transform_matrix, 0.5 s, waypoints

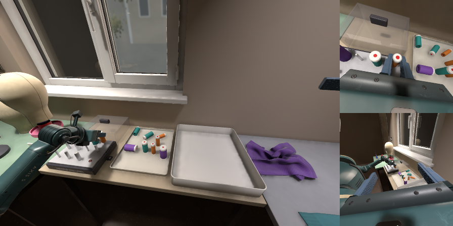R 234 -274 430, 58 81 -7, 81 -57 17, 110. L 598 294 112, 74 -19 -64, -24 -97 1, 21. Base. Camera 119 -10 493, 86 -9 -50, -10 -99 0
right matrix: -0.097 0.808 0.582 0.234 0.154 -0.565 0.810 -0.274 0.983 0.168 -0.069 0.430; gripper: 0.110
left matrix: 0.622 -0.241 0.745 0.598 -0.150 -0.970 -0.189 0.294 0.768 0.005 -0.640 0.112; gripper: 0.021
base: 0.000 0.000 0.000

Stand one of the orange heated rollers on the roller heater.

right matrix: -0.096 0.808 0.582 0.235 0.153 -0.565 0.811 -0.274 0.984 0.167 -0.069 0.430
left matrix: 0.620 -0.241 0.747 0.600 -0.151 -0.971 -0.188 0.294 0.770 0.003 -0.638 0.084; gripper: 0.000
base: -0.001 0.000 0.001
